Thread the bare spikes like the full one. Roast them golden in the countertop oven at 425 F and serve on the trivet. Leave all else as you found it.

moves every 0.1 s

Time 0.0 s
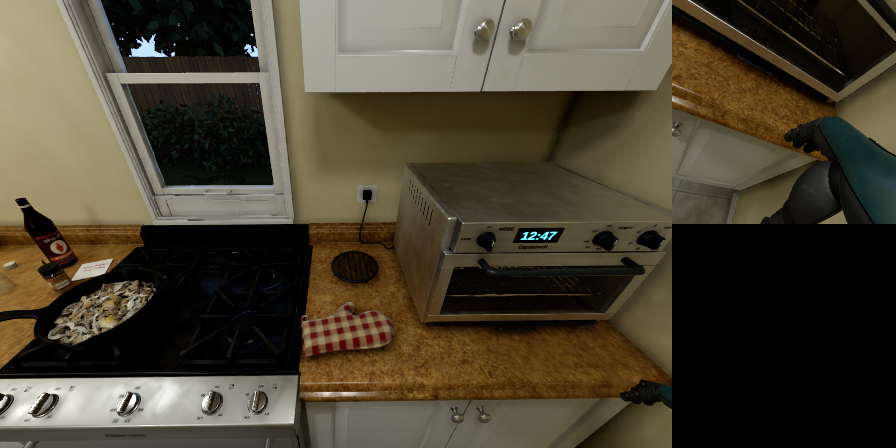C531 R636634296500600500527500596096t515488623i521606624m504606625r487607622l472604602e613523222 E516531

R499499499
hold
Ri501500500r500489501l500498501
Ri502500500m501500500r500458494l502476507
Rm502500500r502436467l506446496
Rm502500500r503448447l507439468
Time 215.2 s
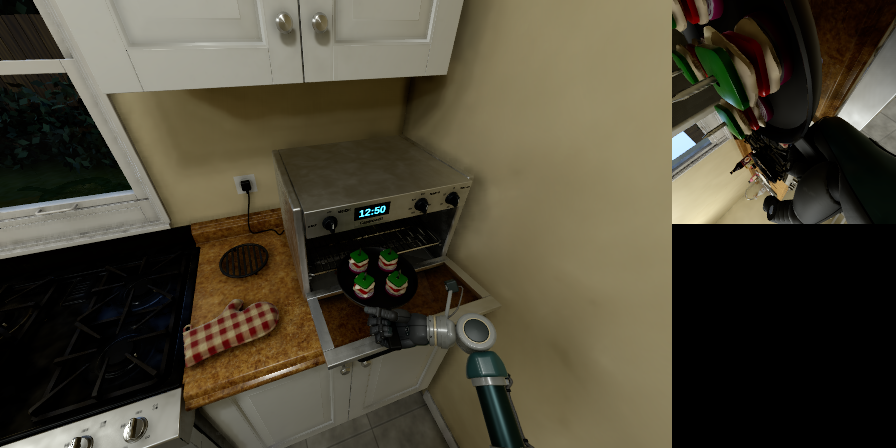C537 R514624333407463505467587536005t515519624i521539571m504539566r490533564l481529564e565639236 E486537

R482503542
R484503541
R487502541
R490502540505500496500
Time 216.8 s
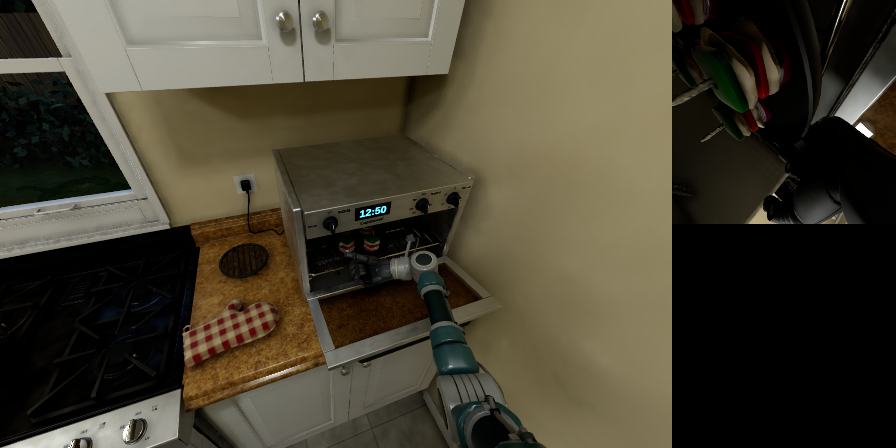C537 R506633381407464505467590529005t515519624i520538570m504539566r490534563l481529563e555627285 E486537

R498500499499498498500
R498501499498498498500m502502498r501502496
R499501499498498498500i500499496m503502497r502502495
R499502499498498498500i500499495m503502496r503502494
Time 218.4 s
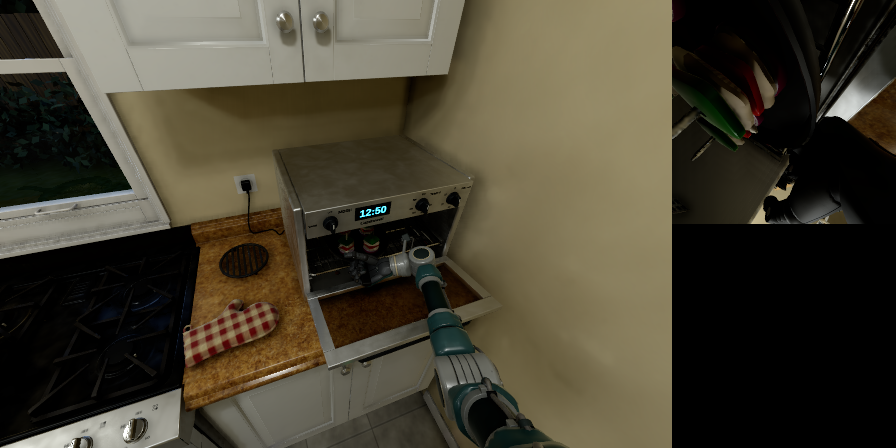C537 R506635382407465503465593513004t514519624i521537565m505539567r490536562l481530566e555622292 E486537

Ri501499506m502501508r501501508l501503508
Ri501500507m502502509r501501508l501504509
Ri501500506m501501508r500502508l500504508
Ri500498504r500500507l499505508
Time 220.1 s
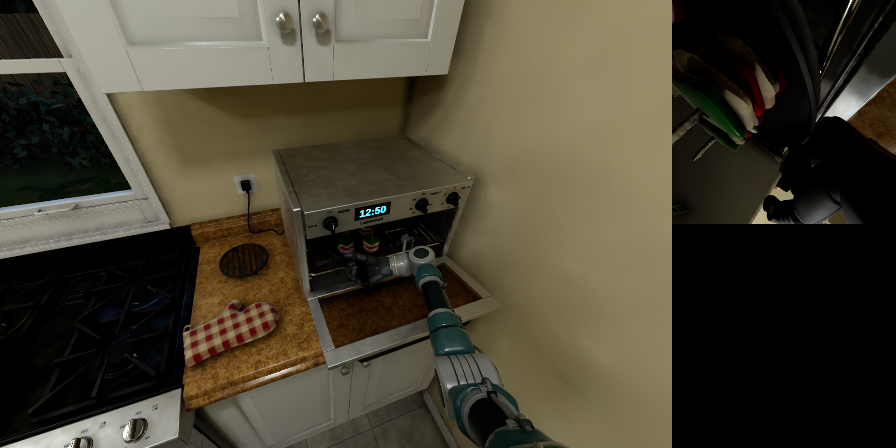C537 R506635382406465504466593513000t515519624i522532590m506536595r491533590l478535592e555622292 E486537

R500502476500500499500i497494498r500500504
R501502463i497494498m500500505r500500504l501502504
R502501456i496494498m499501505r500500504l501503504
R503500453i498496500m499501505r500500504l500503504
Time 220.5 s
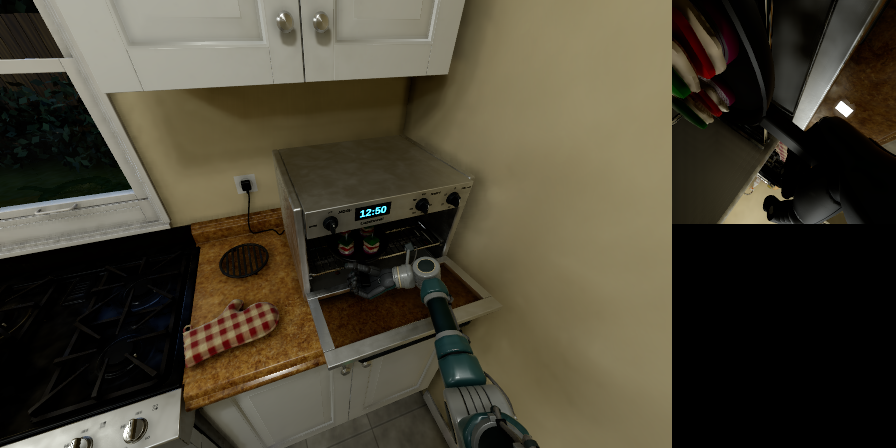C537 R507636370406465504466593513000t515519624i518526590m506536601r491534596l479536596e558630279 E486537

R504502455494500502500i500499503m500501504r500500504
R503499462i503503508r500501504
R501501472i503507511m500500501r500501504
R500501485i502507510r499501502l499500499
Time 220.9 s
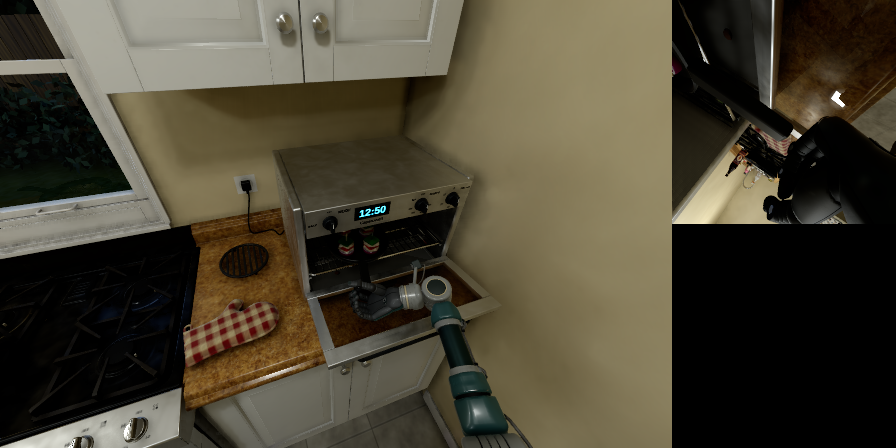C537 R508636355407464506464593508000t514519624i520528597m506537605r491534601l478540599e562636266 E486537

Ri500506508m499500500r499501501
R499499499i500504506l499500499
Ri500503505m500501500l499500499
R499499498501499500500i500502502
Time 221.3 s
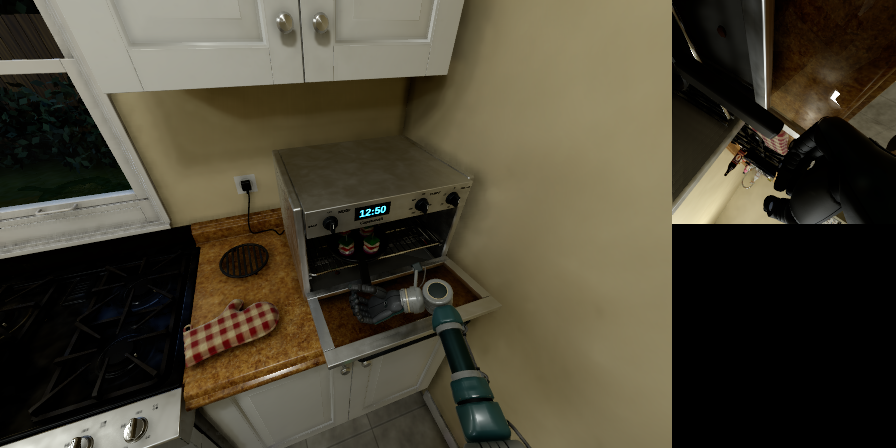C537 R508636354407464506464593508001t514519624i520534606m505537605r490535602l478541598e562636264 E486537

R501496498502497499500
R503493499504495498500
R503490500505493497500
R503491501505493497500
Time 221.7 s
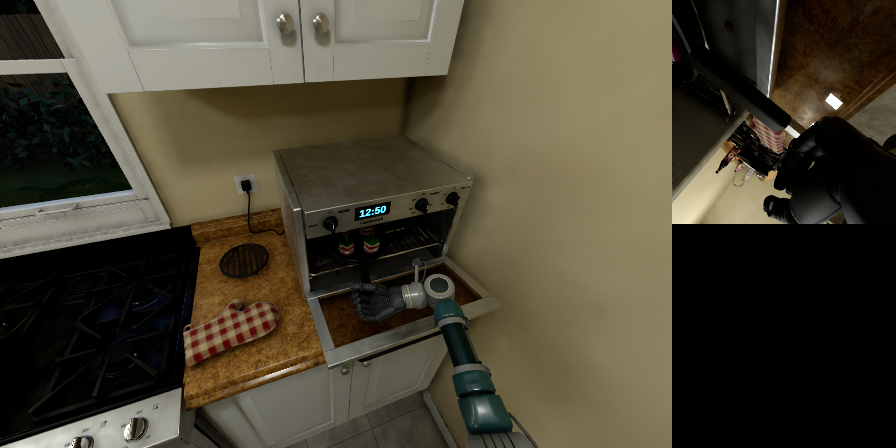C537 R509635354406465500466593510003t514519624i520535607m506538605r490535602l478542598e563634267 E486537

R502492504504494497500
R501494508502496498500
R499496512501497499500
R498499516
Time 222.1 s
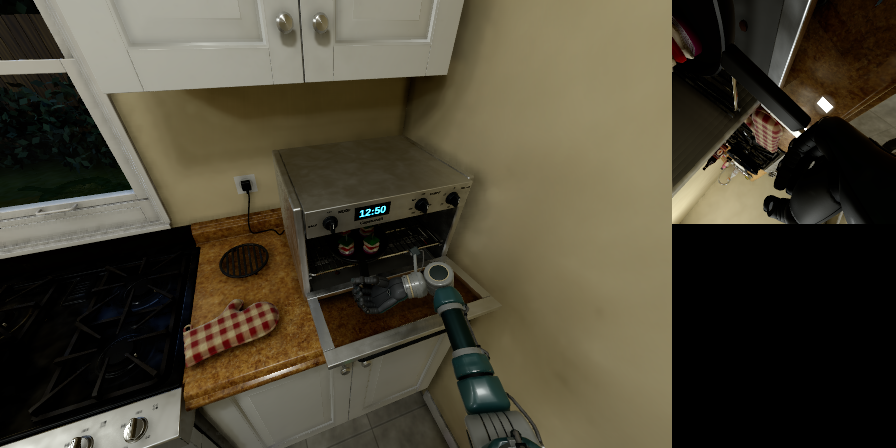C537 R509632357405469491468594511003t514519624i520535607m506538605r490535602l478542598e564631274 E486537

R497500522
R497499528
R497499533i500500501
R497499536501500500500i499500501
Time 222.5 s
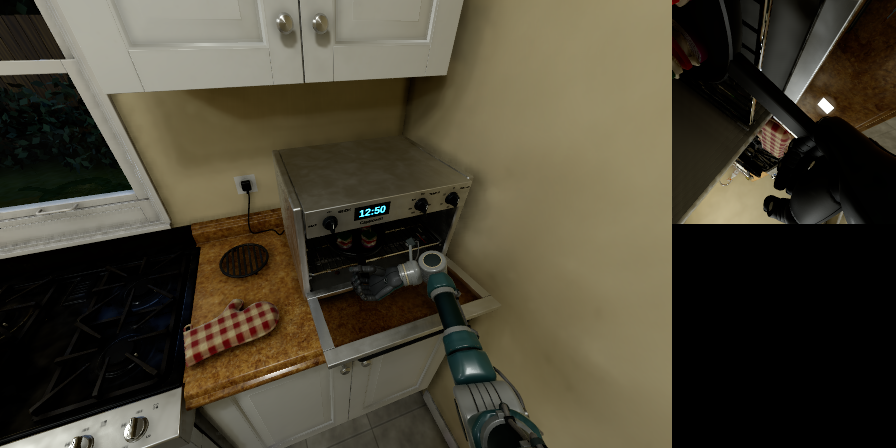C537 R509632368406469491468594510003t514519624i520535607m506538605r490535602l478542598e561626285 E486537

R496499536
R496499535i499499500
R496498531
R497498526i501499499
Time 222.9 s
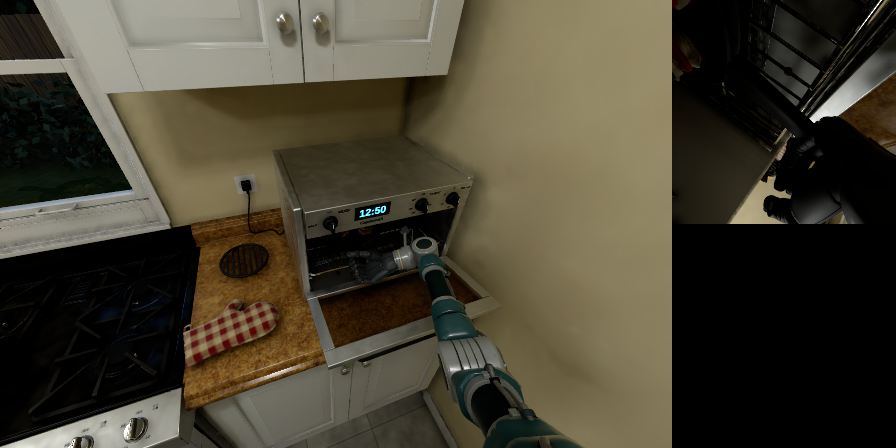C537 R508632381406468491467594511002t514519624i519535608m506538605r490535602l478542598e556616299 E486537

R498498515i501500498
Ri501501498
Ri501502499
Ri501503501
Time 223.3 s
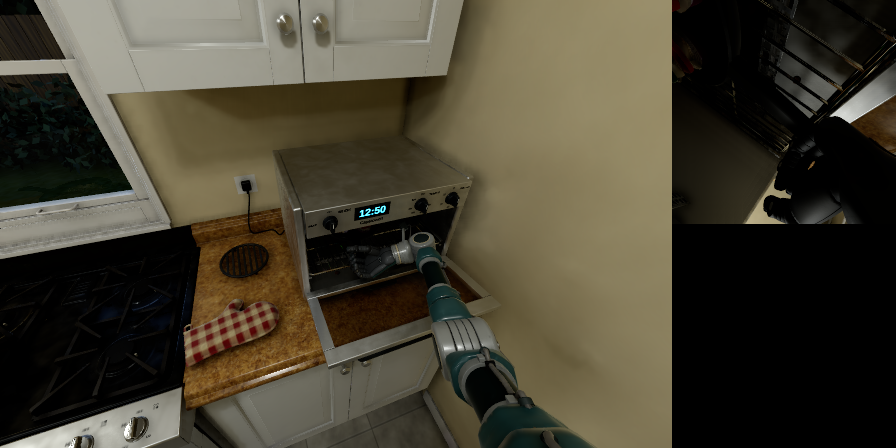C537 R508632386405468492468594510002t514519624i520535606m506538605r490535602l478542598e554611304 E486537

R499500499t500505500i502527518m500518515r500498486l503494488
R500500487t501502500i503540520m500532519r500503466l502496466
R502500472i505543515m501529516r500505470l500499465
R506500455t500499500i506528505m501519507r500506484l500503476
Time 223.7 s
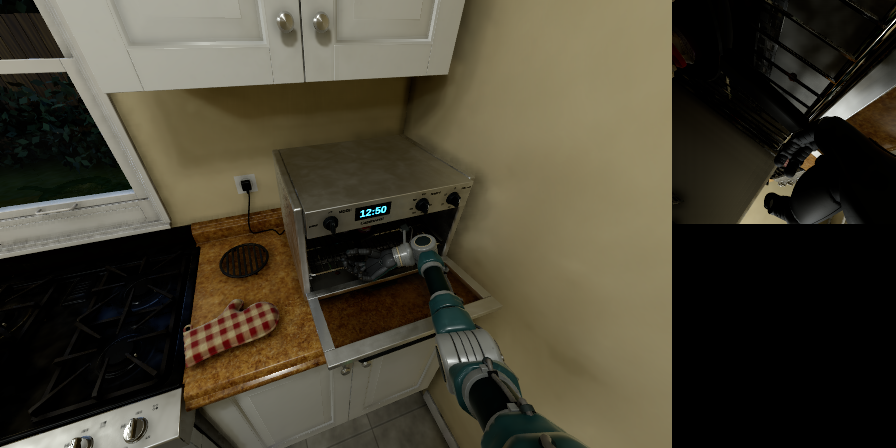C537 R509633380405469492468594511032t515522624i523573626m506565623r490537572l479537568e557617297 E486537

R511498446501500501500i502503500l500503493
R519500444501506500500i499492499r500501497l500500498
R526501448501512499500i498490499
R532503452501515499500
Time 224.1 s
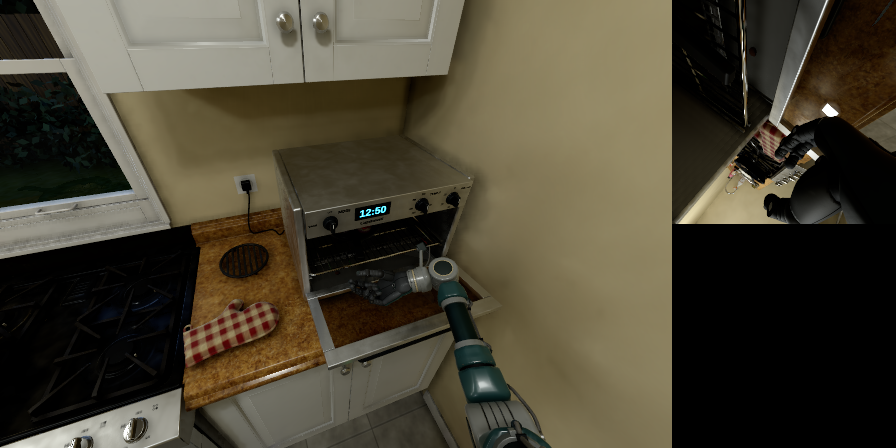C537 R516633360405470499470594514038t515521624i524574626m506572625r490540567l479539560e566631272 E486537

R535503455501516499500
R537504456501516499500i500499500e512511433
R536503456501516498500e506507434
R536503456500516498500
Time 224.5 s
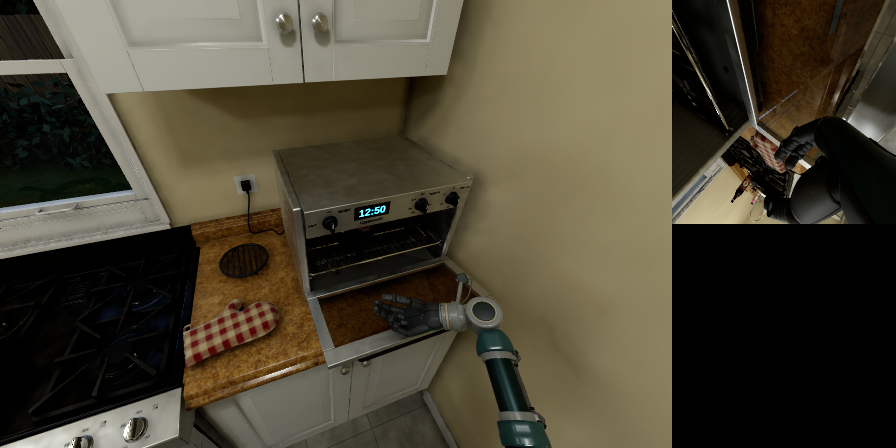C537 R530634343406472521477595522037t515521624i524573626m506572625r490540566l479539560e572636244 E486537

R535503456501516499500
R536505456501517499500
R534508457501517498500
R530518464501515498500
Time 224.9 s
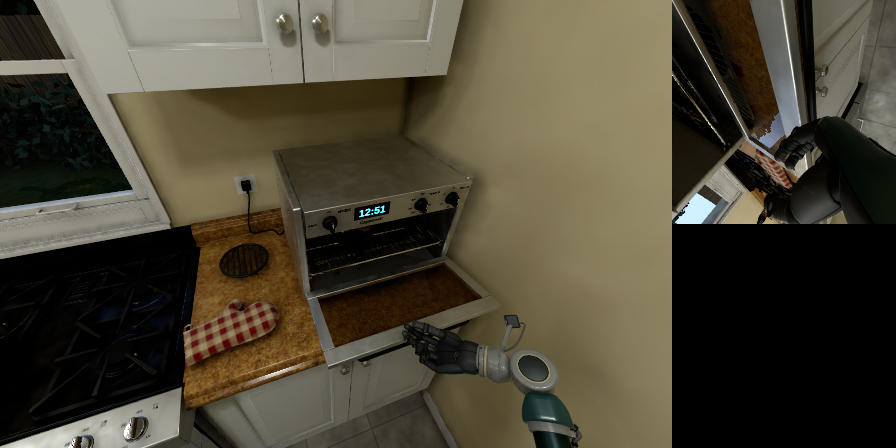C537 R545636327413475542485595527037t515521624i524572626m506572625r490540566l479539560e569634218 E486537

R524529473501512499500e491490462
R516542487500507500500e496494482
R508550497
R502553505e499506512
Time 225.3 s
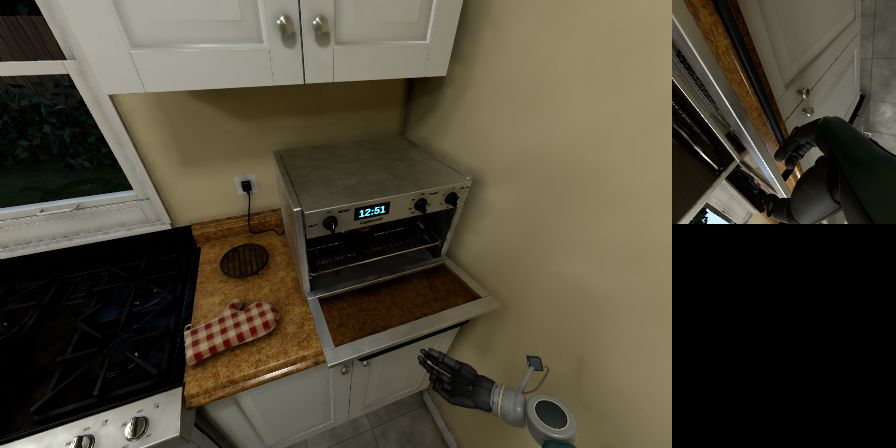C537 R553652320418475552489595529037t515521624i524572626m506572625r490540566l479539560e565633209 E486537

R499551507e505504515
R499543506e505504515
R499531504
R499517502
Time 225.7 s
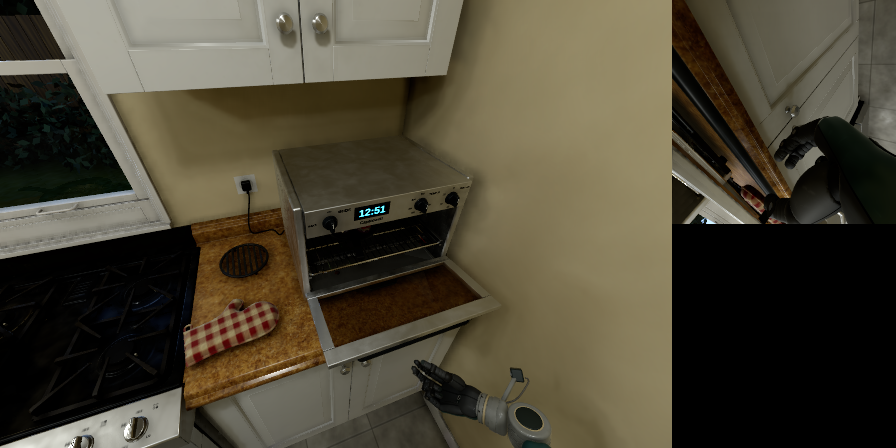C537 R554669322418475552489595529037t515521624i524572626m506572625r490540566l479539560e566635214 E486537

hold
hold
hold
hold
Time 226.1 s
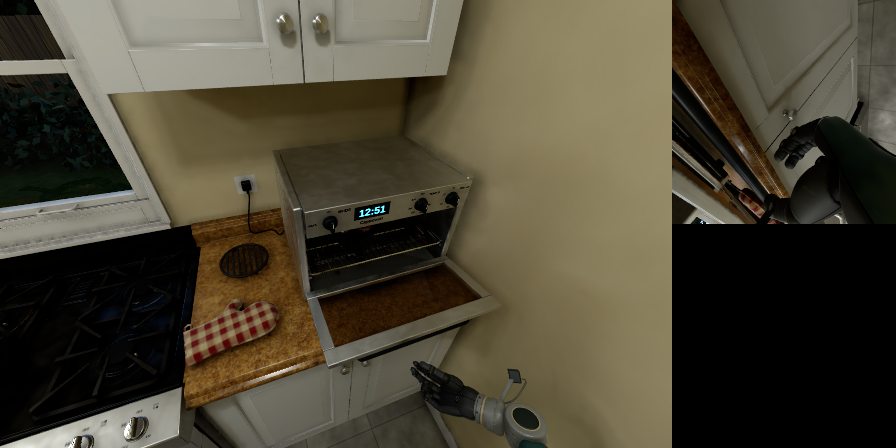C537 R554671323418475552489595529037t515521624i524572626m506572625r490540566l479539560e566635215 E486537

hold
R500499501
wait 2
R499500500
hold
R498499501
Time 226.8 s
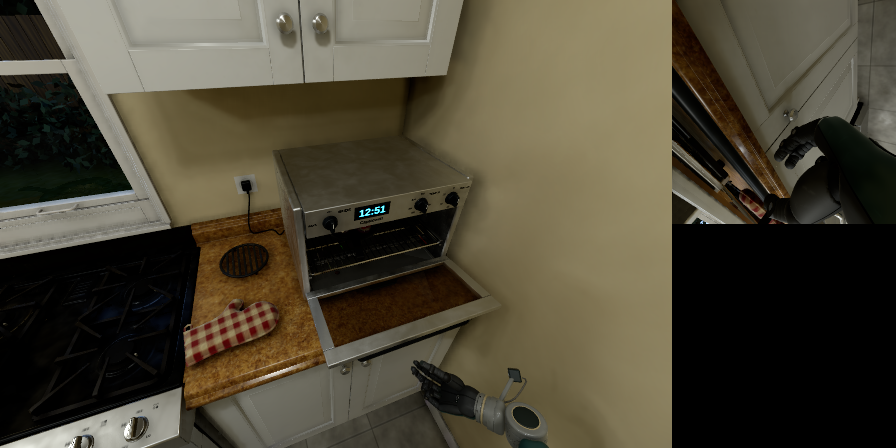C537 R554671323418475552489595529037t515521624i524572626m506572625r490540566l479539560e566635216 E486537

R496496509
R493493519
R491491525
R490491525
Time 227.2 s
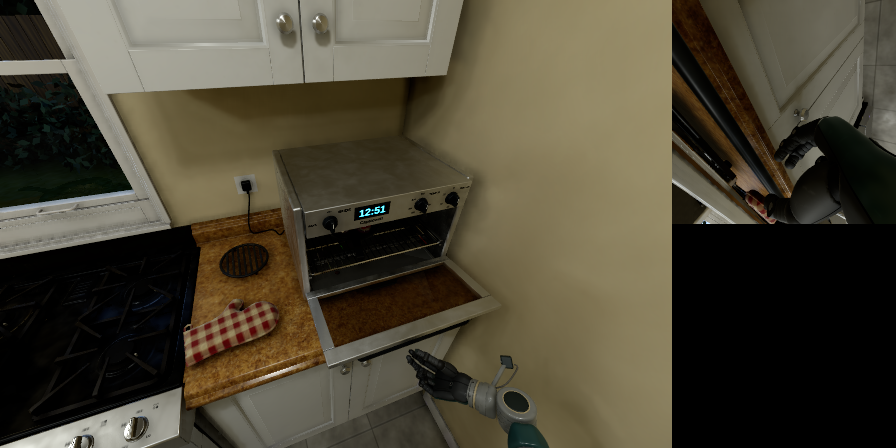C537 R552669331418475552489595529037t515521624i524572626m506572625r490540566l479539560e566636220 E486537

R491491524501500499500
R491489523
R494480516
R496469509
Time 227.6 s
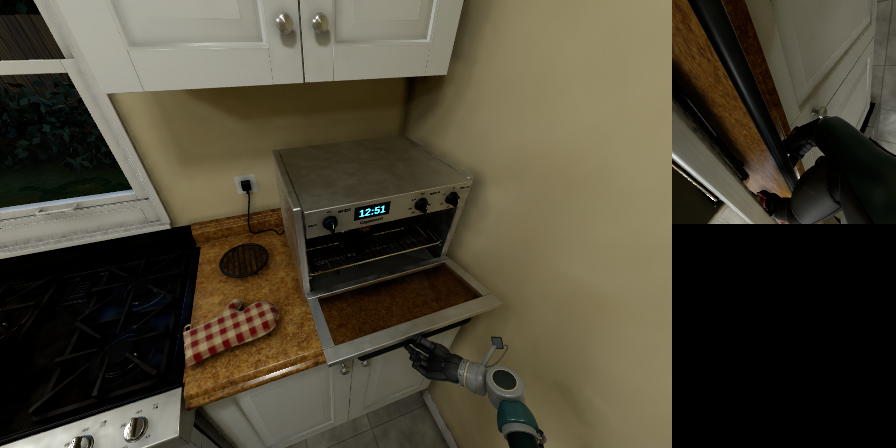C537 R549662339418475552490595530035t514522624i524572626m506572625r490540566l479539560e567637226 E486537

R498460505
R497456506t502498500
R496455510
R495455513
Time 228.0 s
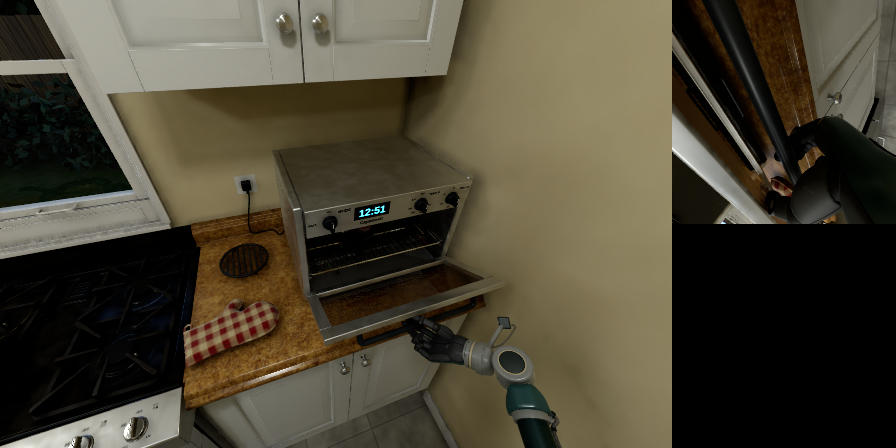C537 R548645342418476552490595530033t515524624i524572626m506572625r490540566l479539560e572635226 E486537

R494456517t501495501
R492458520t501494501
R491461524
R490463526t502494501
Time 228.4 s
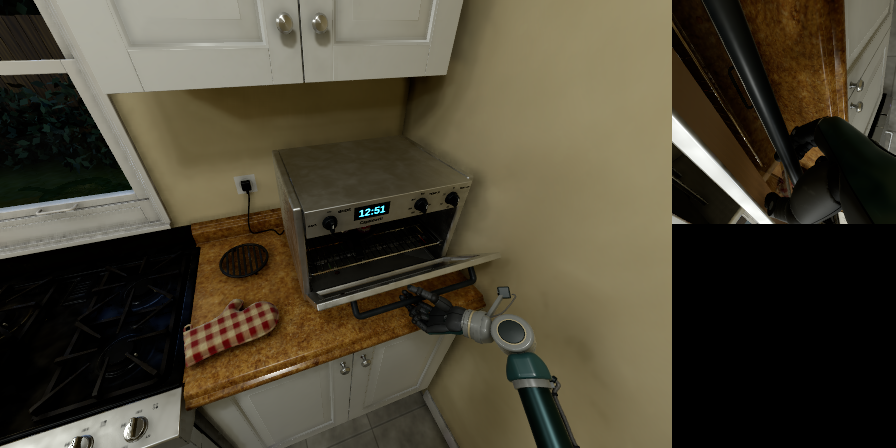C537 R545628351418475551490595530035t514522624i524572626m506572625r490540566l479539560e578633235 E486537

R489465528
R488467530
R487470533
R487473534t501499500
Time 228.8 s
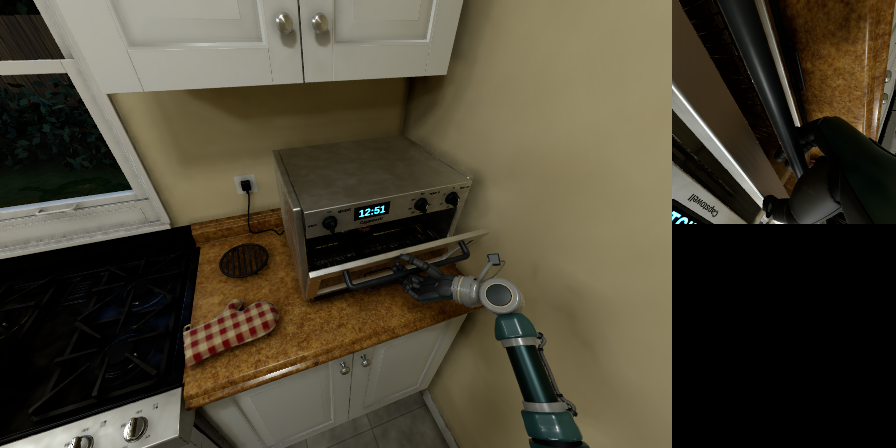C537 R541617362418475551490595530038t515519625i524572626m506572625r490540566l479539560e581631250 E486537

R488478531
R489483527t500502500
R490487522t499502500
R491489520500500499500t499502500
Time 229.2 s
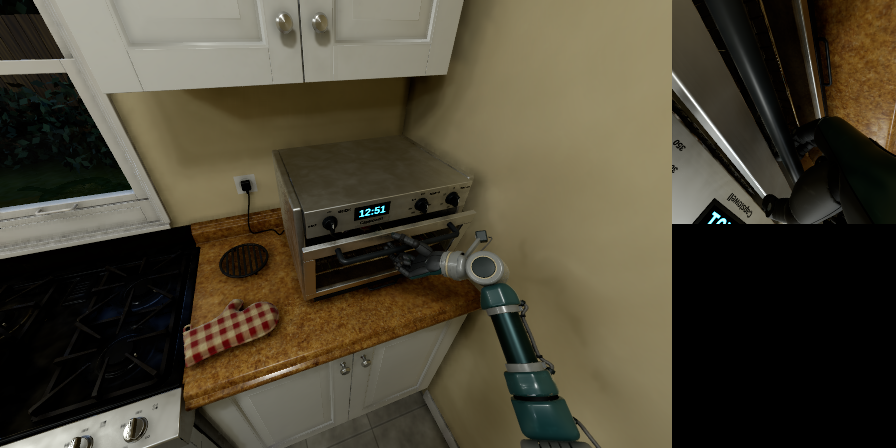C537 R536609375418475551490595529038t516520625i524573626m506572625r490540566l479539560e580628263 E486537

R492491518
R493492516500500500500i500498500
R495495509
R498499501
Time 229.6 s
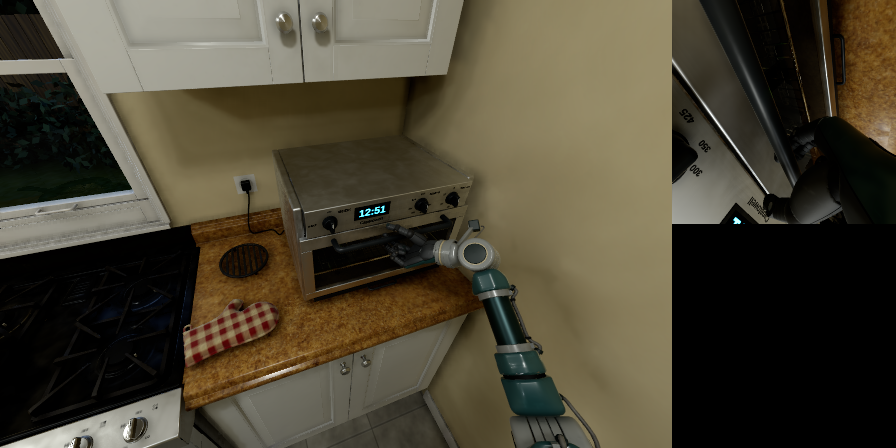C537 R535607380418476551490595529036t515521625i523571625m506572625r490540566l479539560e579626270 E486537

R502502490
R506506479i501502500
R510510467i500501500
R512511461
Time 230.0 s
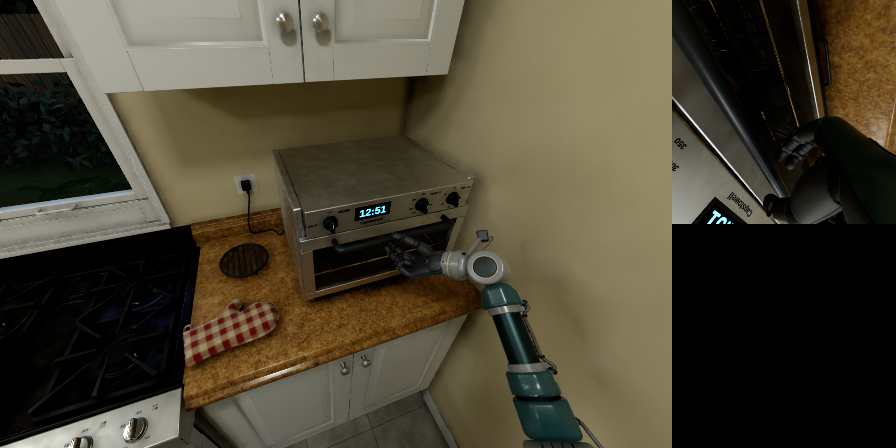C537 R538610371418476552490595529037t515521625i524572626m506572625r490540566l479539560e581627262 E486537

R511511465
R507508475
R503504487
hold
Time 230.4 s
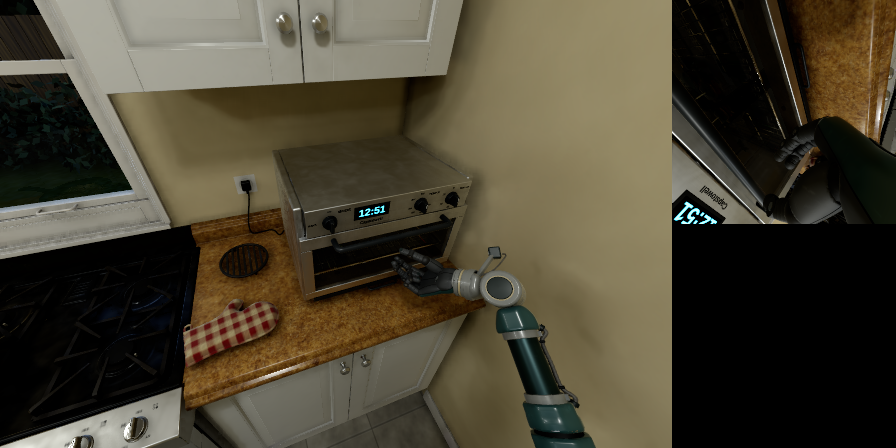C537 R541613363418476552490595529037t515521625i524573626m506572625r490540566l479539560e582629252 E486537

hold
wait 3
R499499498
R499499497
hold
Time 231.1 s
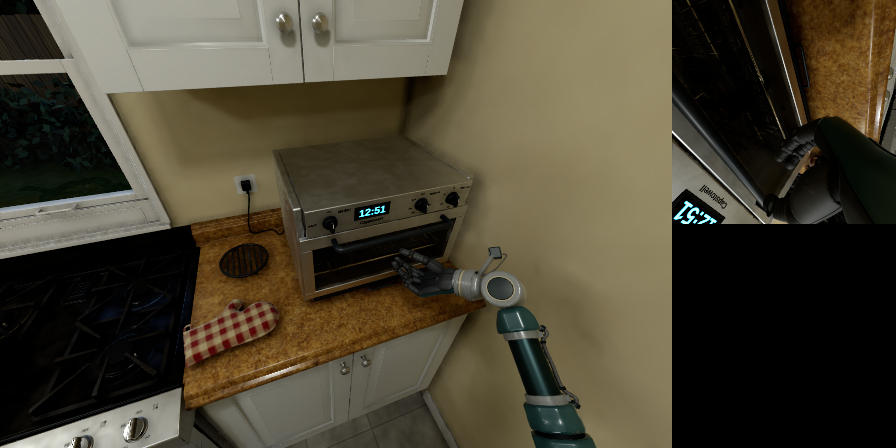C537 R540613363418476551490595529037t515521625i524573626m506572625r490540566l479539560e582629251 E486537

hold
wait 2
R498498499501500500500
R496494500504499500500
R494488502507499500500e501499503
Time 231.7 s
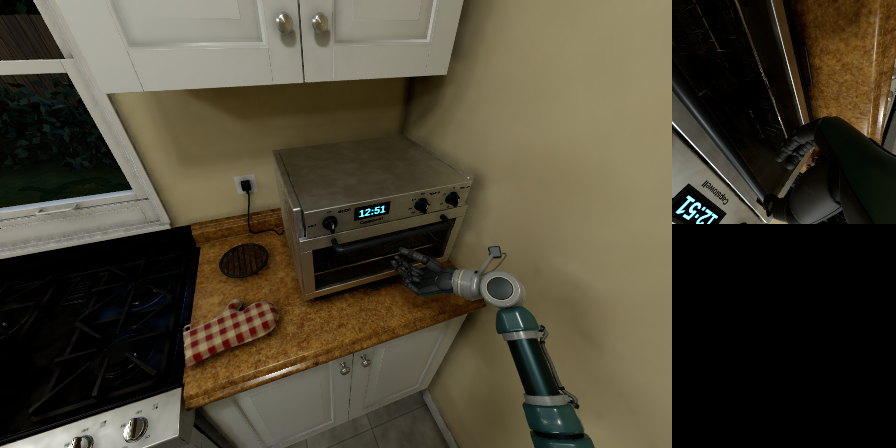C537 R540611363417474550490594533037t515521625i524573626m506572625r490540566l479539560e582630252 E486537

R491482504511499500500e505496503
R490476504515499500500e508494504
R488471504518499500500e509493504
R487467504521499500500e510492506
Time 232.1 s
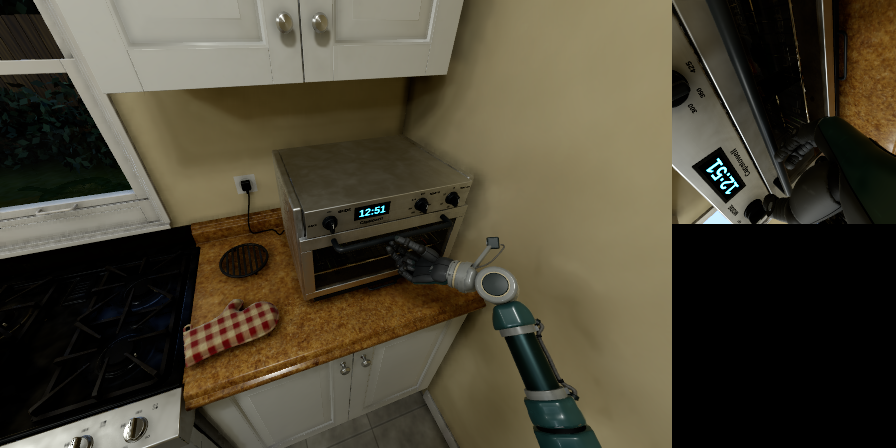C537 R535601365417464542489585552037t515521625i524572626m506572625r490540566l479539560e585628253 E486537

R487463504523500501500e511490507
R488461504525502501500e512489507
R489460503526504500500e513488507
R491461502526506500500e513487507
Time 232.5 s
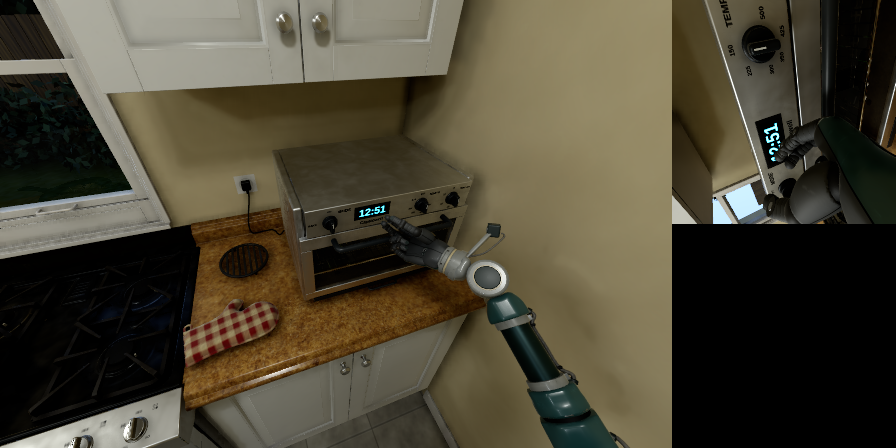C537 R531585366418451529491561578037t515521625i524572626m506572625r490540566l479539560e590623256 E486537

R493463502524509500500e513486507
R497466502523512500500e514485507
R501470503521515499500e514484507
R505476504518518498500e513484507
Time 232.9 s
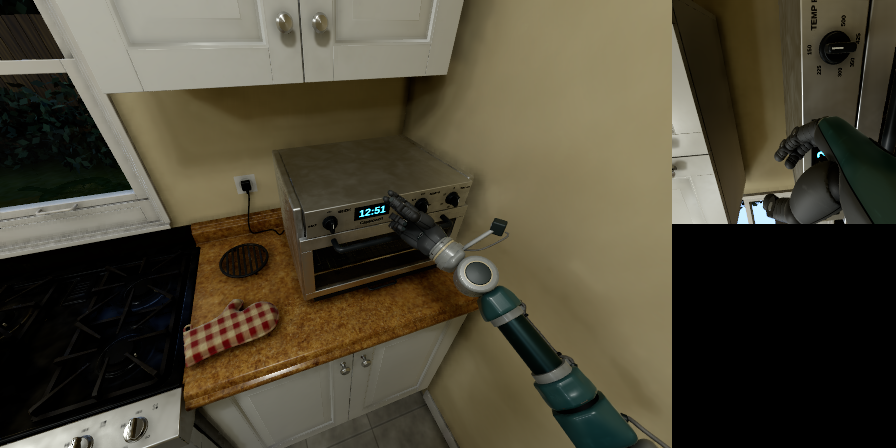C537 R531571368422443527507534594037t515521625i524572626m506572625r490540566l479539560e596616259 E486537

R508482506514521496500e512484506
R511489507510524494500e512483506
R514494507507525493500e512482506
R517503508503525491500e512483505
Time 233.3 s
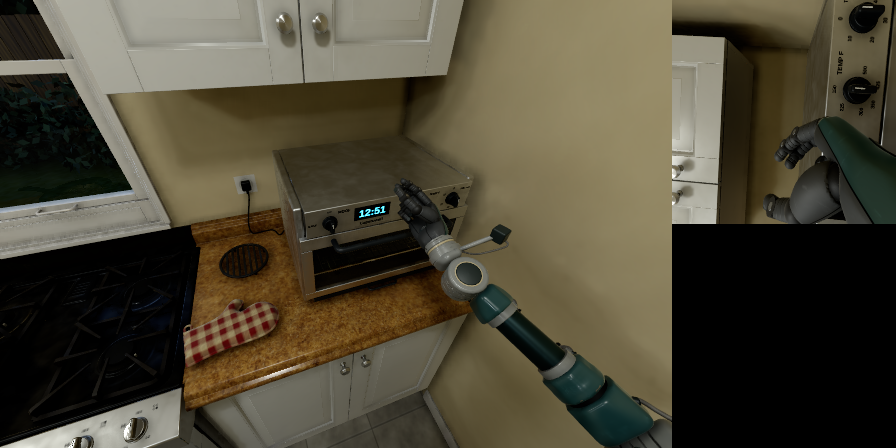C537 R536568372429446544541520589037t515521625i524572626m506572625r490540566l479539560e602609262 E486537

R520509508499526489500e511483505
R522515507496526487500
R523519505493525486500
R523521502491523485500
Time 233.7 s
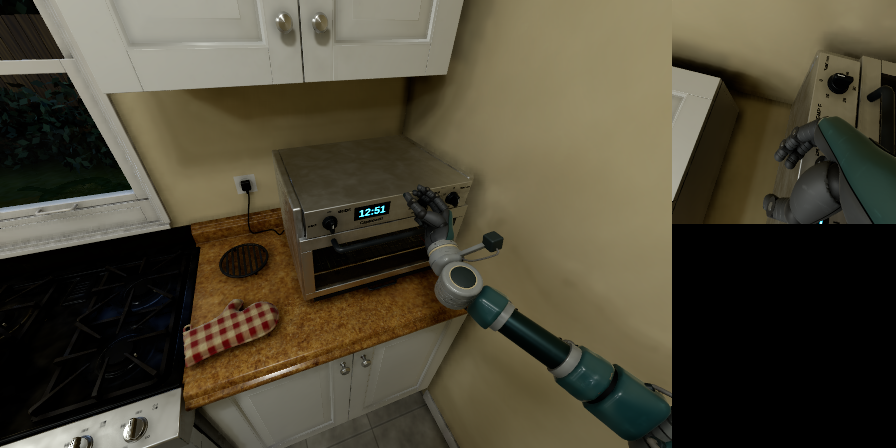C537 R546576376441462571572515568037t515521625i524572626m506572625r490540566l479539560e606601264 E486537

R523522500490521485500
R522523498489519485500
R520522496489517486500e506487502
R518519495490515487500e505487503
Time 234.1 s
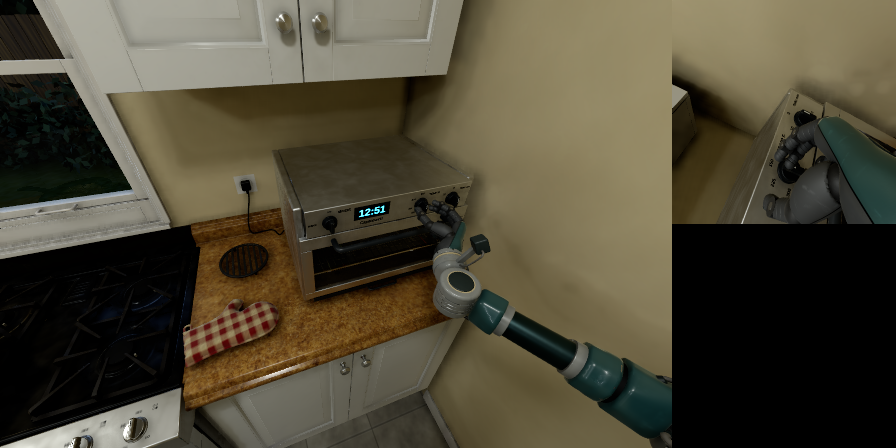C537 R556586376456485589589507545037t515521625i524572626m506572625r490540566l479539560e609595264 E486537

R516517494491512489500
R513513494492509492500
R509509495494507494500
R504505497496504496500
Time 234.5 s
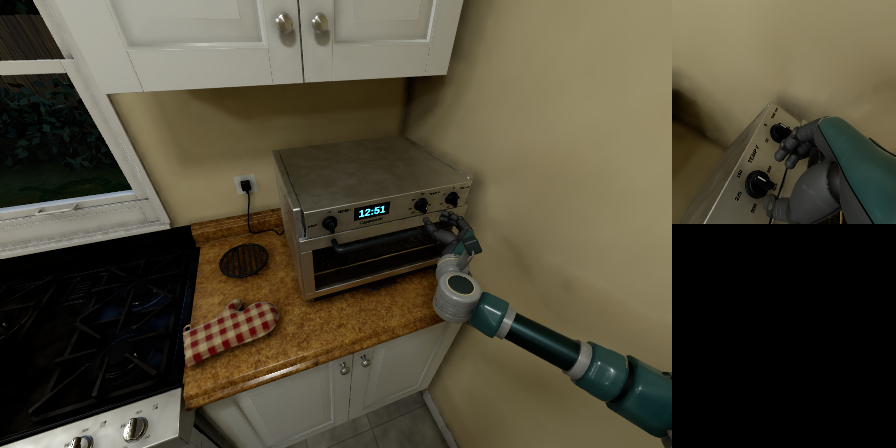C537 R562592375467499594594500533037t515521625i524572626m506572625r490540566l479539560e610592265 E486537

R501502498
hold
hold
hold
R497501511t500506500i500494500m500495500
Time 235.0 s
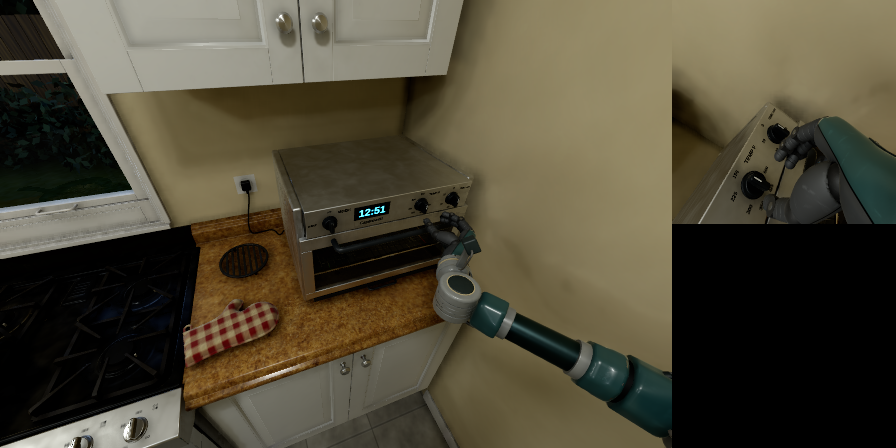C537 R562592375467500595595500533037t515521625i524572626m506572625r490540566l479539560e610592265 E486537

R495503523
R494503527t500506500i500494500m500495500
R494501522t500504499m500498499
R494499517t501514496i499493498m500493497r500501498l500500498
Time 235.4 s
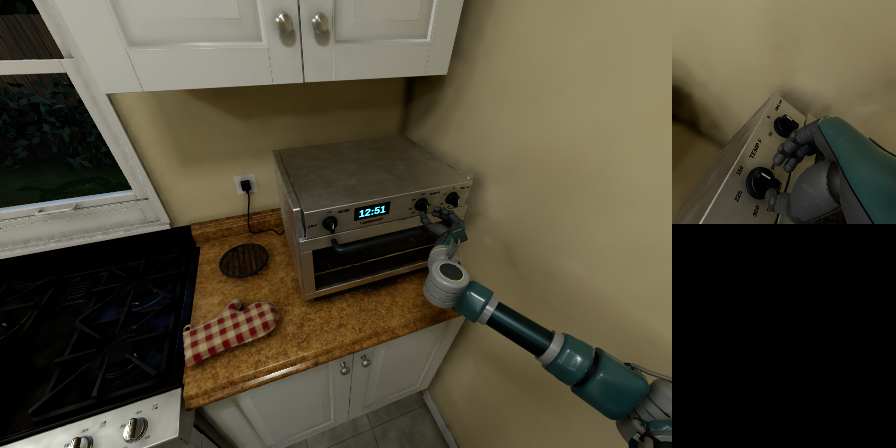C537 R561594384468500595595500532024t515527625i524566626m506567625r490540566l479539560e605599270 E486537

R494499513t500504499i500497499m500498499r500501500l500500499
R495499508t500510498i499494499m500495499r500501498l500500498
R498499503t501514495i499493498m500494498r500500497l501500497
Rt502513496
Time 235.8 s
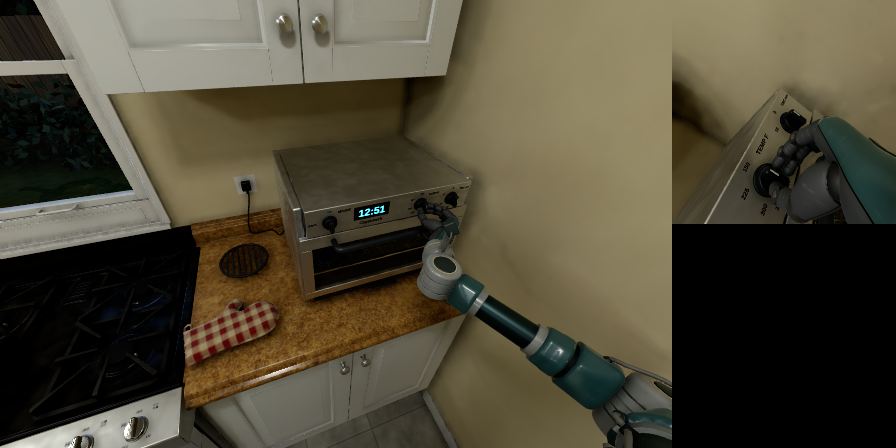C537 R559593389467500595595500533012t515535623i523561625m506561623r490541564l479539558e602602274 E486537

Rt500493502i501504501m500504502r500500502l500500502
Ri501503501m500506503
R500499501t501507499i500496499m500499501r499500502l500500502
Rt502521492i498488496m500489496r499500497l500501498
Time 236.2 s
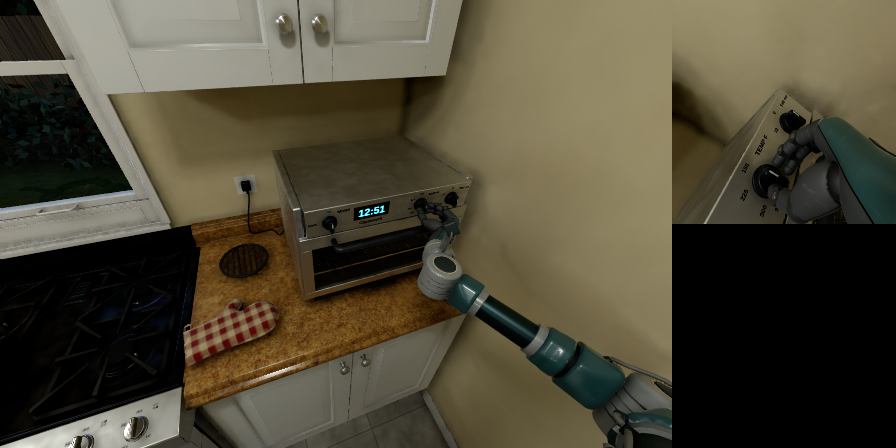C537 R559594389467500595595500533017t515531624i524563625m506563625r490541565l479539559e602602273 E486537

R498498499t504534484i497483493m499484492r500500497l501500497
Rm499486493r500500497l501500497
Ri498485494r500500497l501501498
Rl501500498
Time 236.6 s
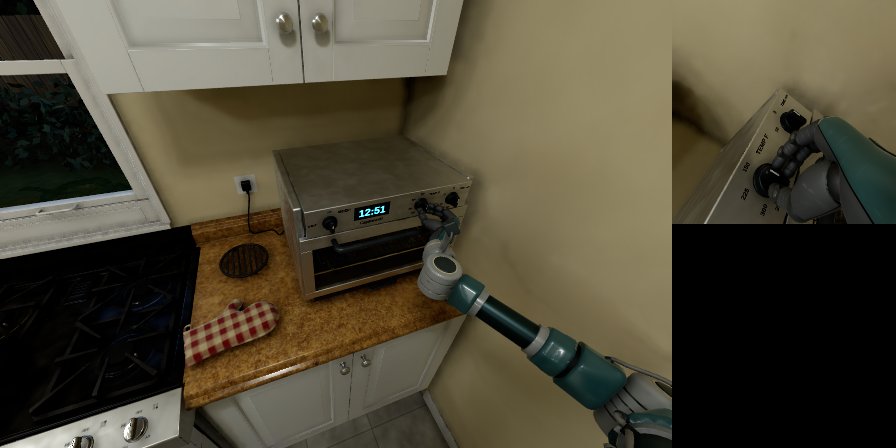C537 R559594388468500595595500532013t515533624i523561625m505560624r490540562l479539556e602601273 E486537

Rr500500497l500500498
R500498500501500499500r500501497l500500498
R500498500502500495500
R500498500504500490500r500501498l500501498
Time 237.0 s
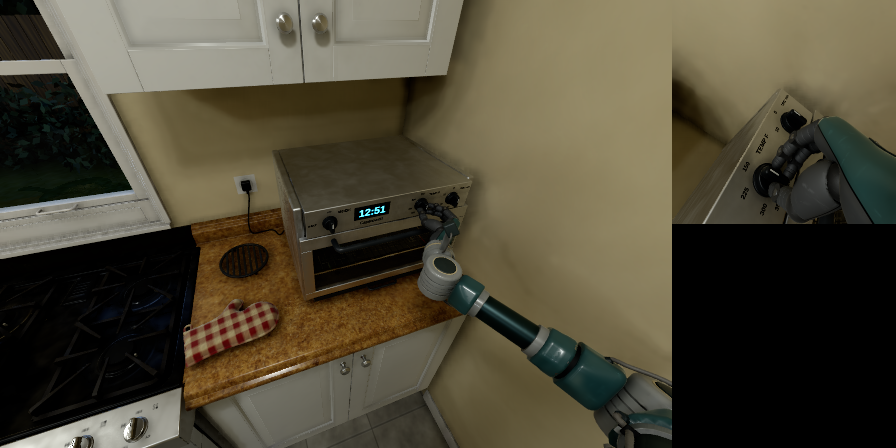C537 R559594388467500595595497533010t515534623i523562625m505556622r490541558l479540553e602601273 E486537

R500498500506500483500e503496500
R500498500509500477500
R500498500510500472500r500501499l500501499
R501498501510500470500t502532485i497481493m500491496
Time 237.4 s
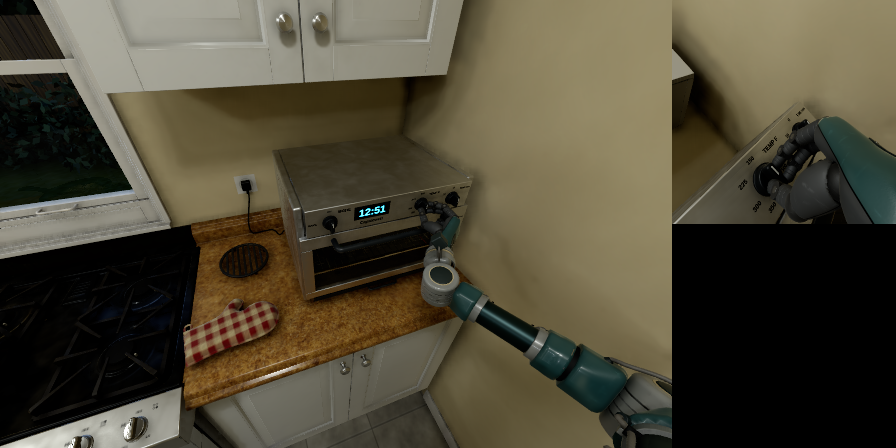C537 R560593388468500595589467530008t518536623i524562625m505553621r490541557l478541552e603601272 E486537

R501498501511500470500
R501498501511500470500m500493497r499501499
R500498501511500469500e505489502
R500497501510499469500
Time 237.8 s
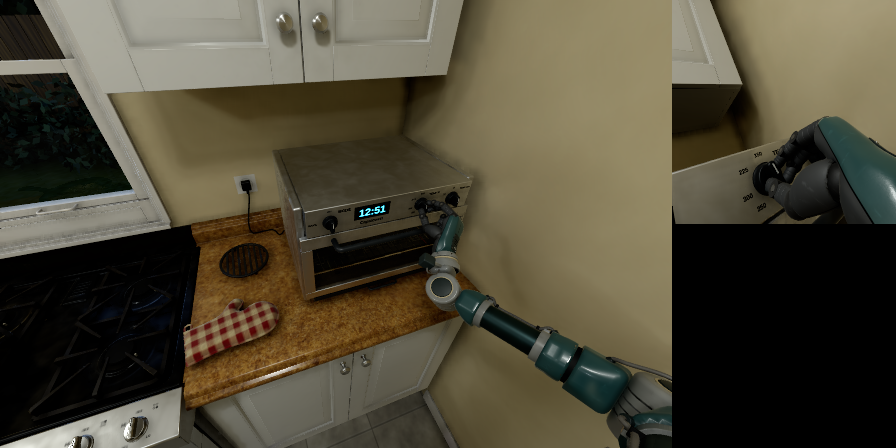C537 R560593388468500595572435524007t520536623i522563625m506552621r490542556l478542551e604599272 E486537

R500497501510499469500t497531485i498478492
R500497501510499469500
R500497501510500469500
R500498501510499469500
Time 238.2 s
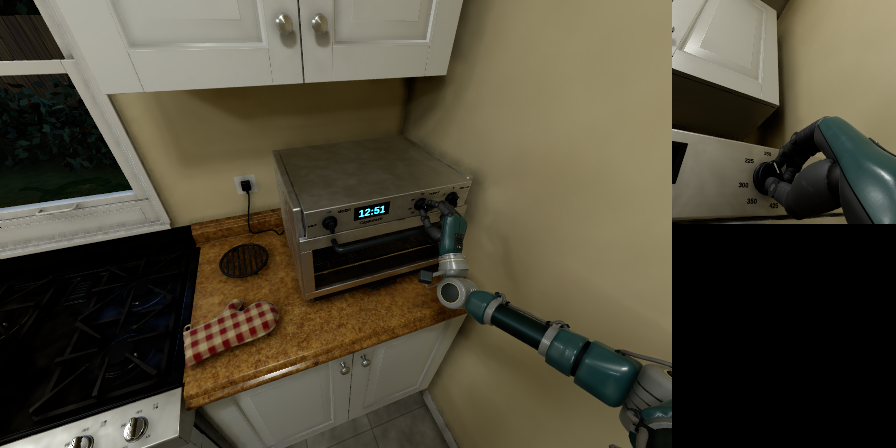C537 R560593388468500595533406511006t521536623i521563626m506551621r490543556l478542551e606595273 E486537

R500498501510499469500t495532484m500496497
R500498501510499469500
R499498501510500469500
R499498501510500469500t494531485m500496498
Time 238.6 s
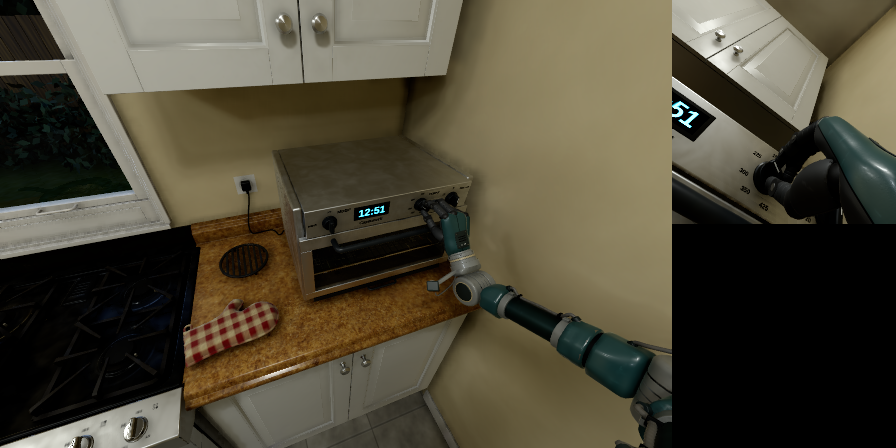C537 R560592388468499595497400498006t521537623i521564626m506551621r490543556l478542551e607590274 E486537

R499498501509500469500
R499498501509500469500
R498498501509500469500t492530485i499477491
R498498501510500469500
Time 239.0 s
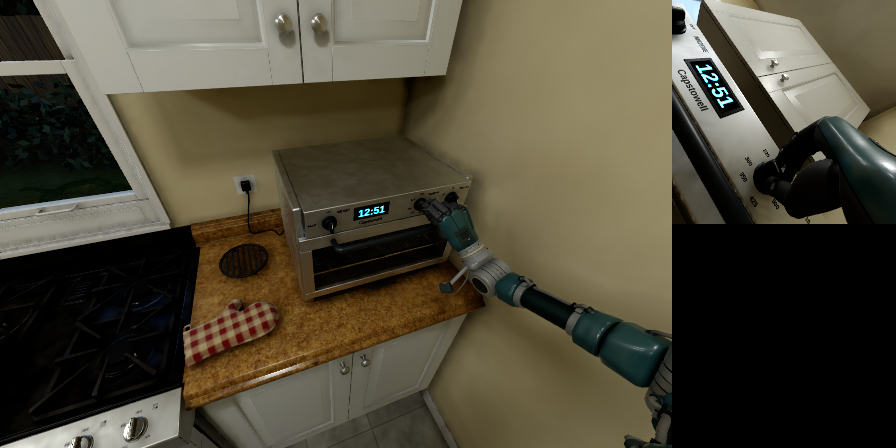C537 R560592388468499595452414483006t521537623i521564626m506552622r490543556l478542551e609585275 E486537

R498499501510500469500
R498499501510500469500
R498499501509501469500
R498499501509501469500t491530484m499494497
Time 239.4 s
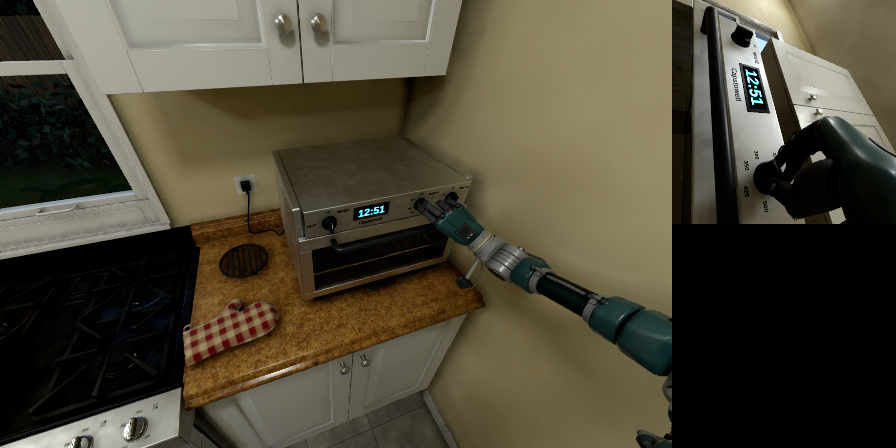C537 R560591388467499595422443473007t520537623i522564626m506553622r490543556l478542551e611579275 E486537

R498500501510500469500
R498500501510500469500
R498500501510501469500
R498500501510501469500
